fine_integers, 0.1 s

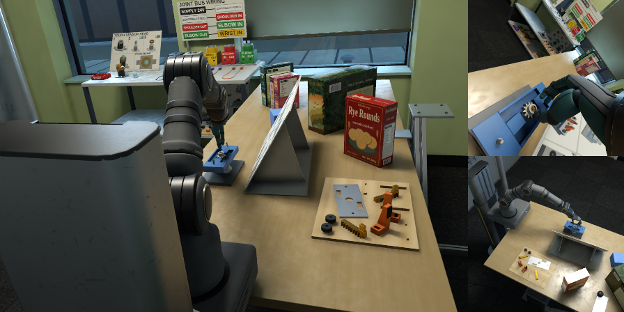R 637 134 112, 0 -1 -100, 97 25 0, 24, tips 12 21 104, 20 57 105, 5 58 105. Base. Camera -437 -282 586, 86 30 -41, 29 -95 -9
63651,13414,11164,19230,24767,-51,2366,1215,2136,10399,1988,5745,10545,508,5779,10511,0,0,0

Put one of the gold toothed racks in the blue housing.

63646,13417,11151,19229,24769,-53,3463,1213,777,10606,1789,7266,10705,458,4575,9412,17,10,6
